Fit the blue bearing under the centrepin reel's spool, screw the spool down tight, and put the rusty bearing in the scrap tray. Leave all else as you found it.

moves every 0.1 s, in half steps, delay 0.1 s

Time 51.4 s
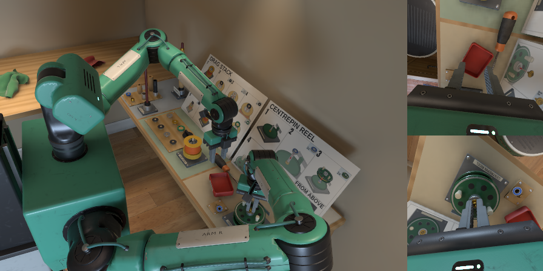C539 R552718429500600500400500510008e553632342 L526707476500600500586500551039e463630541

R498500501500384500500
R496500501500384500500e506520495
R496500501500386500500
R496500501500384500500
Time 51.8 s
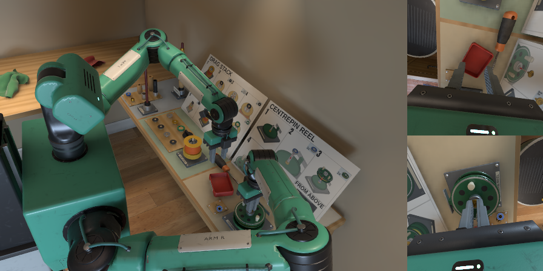C539 R553718429501600500425500433008e554636341 L526707476500600500586500551039e463630541

R496500501500384500500e504518501
R496500501500384500500
R496500501500384500500
R496500501498384499500e504518499
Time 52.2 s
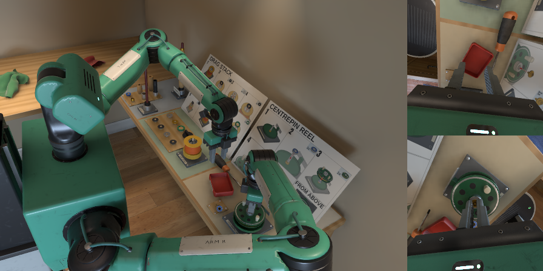C539 R553718429501600500499500400008e554639340 L526707476500600500586500551039e463630541

R496500499498386499500
R496500499498384499500
R496500499499384502500e502514499
R496500499500386500500
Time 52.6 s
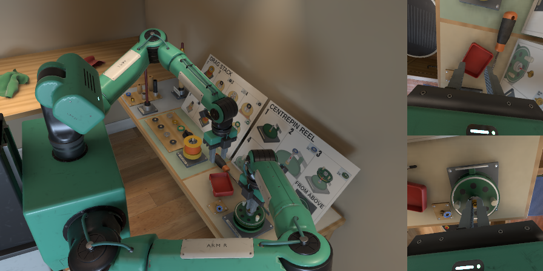C539 R553718429501600500565500424008e555642339 L526707477500600500586500551039e463630541

R496500499498394499515
R496500499498430499500
hold
hold
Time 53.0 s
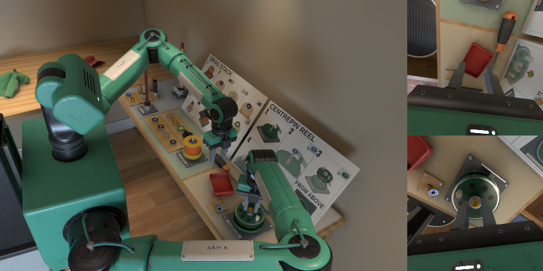C539 R552719429500600500597500476023e555644339 L526707477500600500586500551039e463630541

hold
hold
R498498499502544501500e499494504
R498498499502586501500
R498498499500606500500
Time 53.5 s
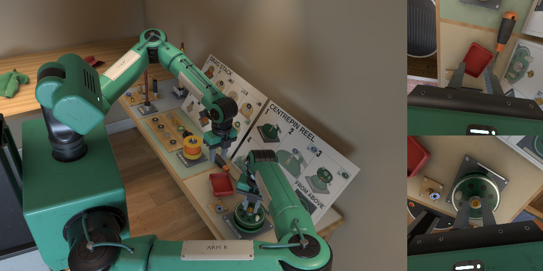C539 R552718429500600500586500448023e555642339 L526707476500600500586500551039e463630541

R498498499500608500500e499488504
R498498499500608500500
R498498499502610501500
R499498498502608501500
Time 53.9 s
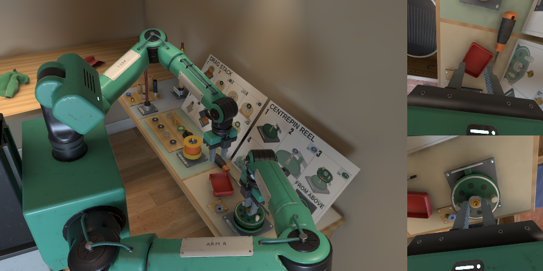C539 R552718429500600500534500406023e555640340 L526707477500600500586500551039e463630541

R499498498502610501500e497486503
R498498499499610502500
R498498499499610502500
R498498499500608500500
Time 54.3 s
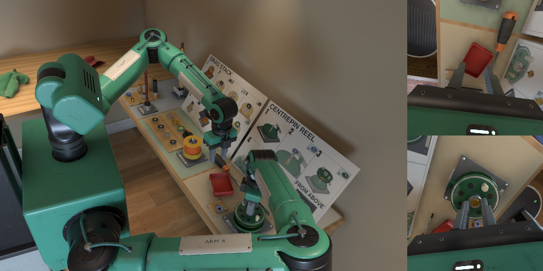C539 R552718429500600500449500414023e554638340 L526707477500600500586500551039e463630541

R498498499502610501500e497486503
R498498499502608501500
R498498499500608500500
R498498499500608500500e497486510
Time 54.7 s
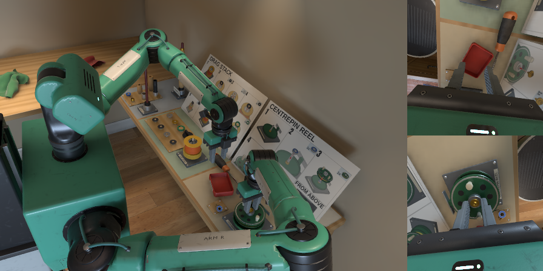C539 R552718429500600500406500466023e553635341 L526707476500600500586500551039e463630541

R500498500500608500500
R498498499502610501500
R499498498502610501500e495484509
R499498498500610500500
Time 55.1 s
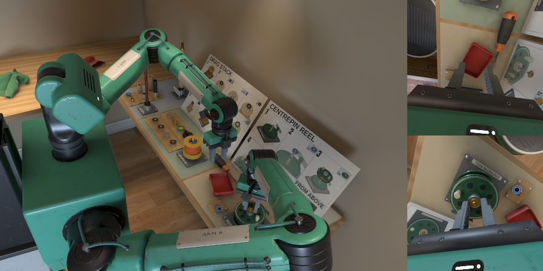C539 R552718429500600500414500551023e552631342 L526707477500600500586500551039e463630541

R498498499500608500500
R498498499500608500500e494480513
R498498499502608501500
R500498500502608501500
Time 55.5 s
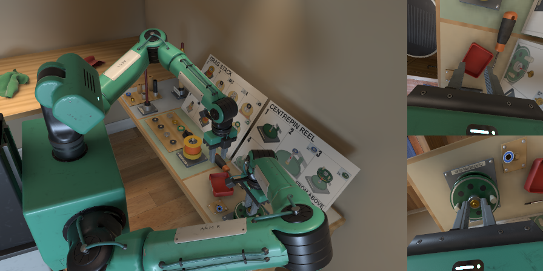C539 R552718429500600500475500597023e551626344 L526707477500600500586500551039e463630541

R499500498500608500500e491478514
R499498498500608500500
R498496499500600500477
hold
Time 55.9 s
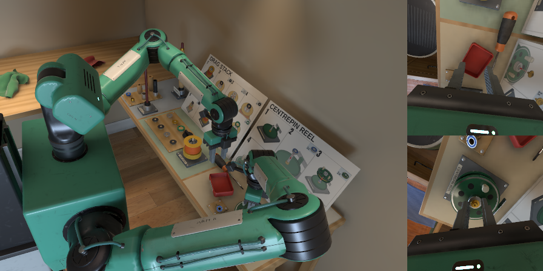C539 R552718429500600500541500591023e549622346 L526707477500600500586500551039e463630541

R498498499500504500500
R498500499500450500500
R498500499500414500500e509522492
R498500499500396500500
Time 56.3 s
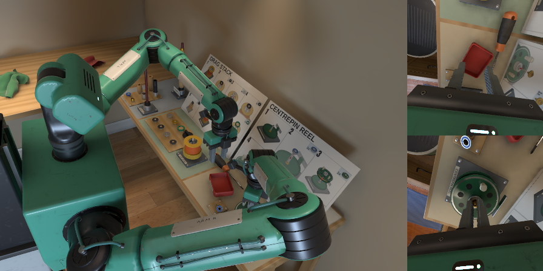C539 R552718429500600500526500597008e549623346 L526707476500600500586500551039e463630541

R498500499500392500500
R498500499500392500500
R498500499501392498500e508522494
R498500499501392498500
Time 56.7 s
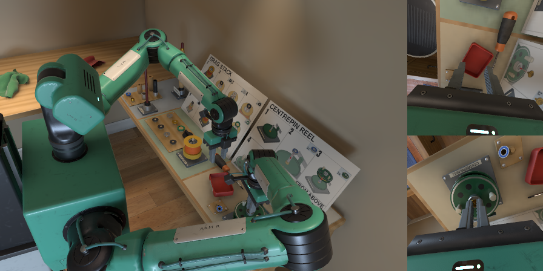C539 R552718429500600500451500587008e551628343 L526707476500600500586500551039e463630541

R498500499500392500500
R498500499498392499500
R496500499500392500500e507522498
R496500499500392500500
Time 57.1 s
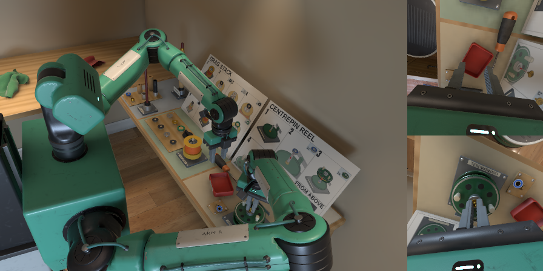C539 R552718429500600500407500538008e552631342 L526707476500600500586500551039e463630541

R496500499500392500500
R496500499500392500500e505520497
R496500501500392500500
R496500501498394499500
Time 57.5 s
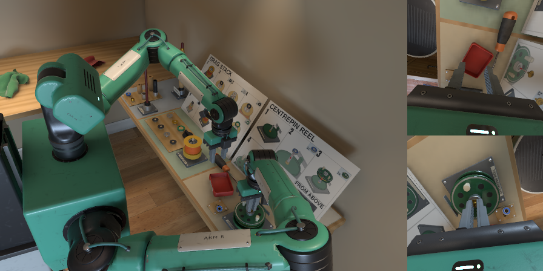C539 R553718429500600500411500454008e553635341 L526707476500600500586500551039e463630541

R496500501500392500500e504518499
R496500499500394500500
R496500499500392500500
R496500499498392499500
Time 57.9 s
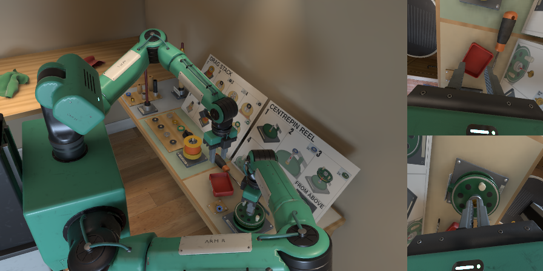C539 R553718429500600500469500405008e554638340 L526707476500600500586500551039e463630541

R496500499500394500500e503514503
R496500499500392500500
R496500499500392500500
R496500499498392499500
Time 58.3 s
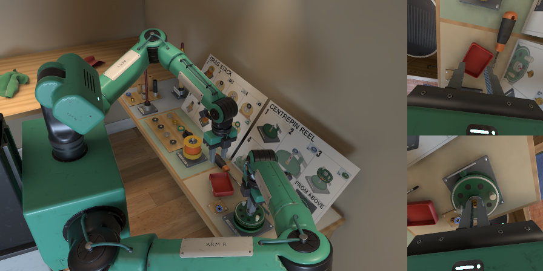C539 R553718429500600501545500410008e555641339 L526707477500600500586500551039e463630541

R496500499498394499500e503512505
R496500499498394499500
R496500499500400500515
R496500499500434500500
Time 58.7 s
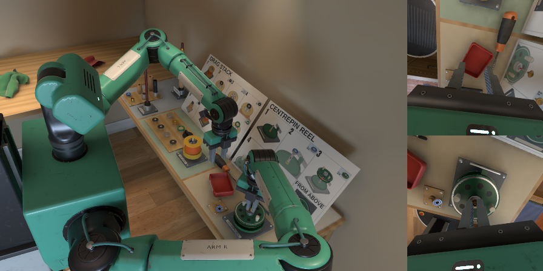C539 R552718429500600500594500465019e555643339 L526707476500600500586500551039e463630541

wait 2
R498498499500500500500
hold
R498498499
hold
